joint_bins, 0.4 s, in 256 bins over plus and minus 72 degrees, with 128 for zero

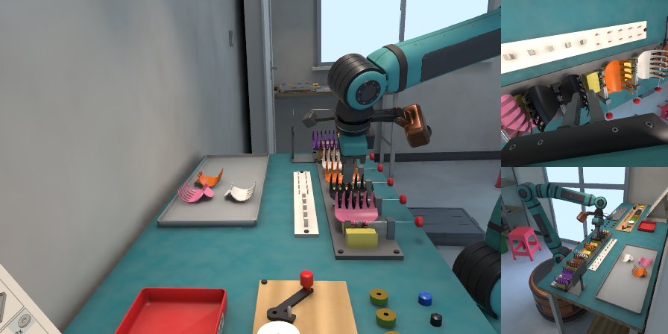R joints 8 -22 127 -22 83 -160, 381 -128 90, -16 -35 -92, -37 -84 39, 15. Camera 826 580 365, -29 -91 -29, -95 32 -5

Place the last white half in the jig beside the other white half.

140 135 114 139 136 137 36
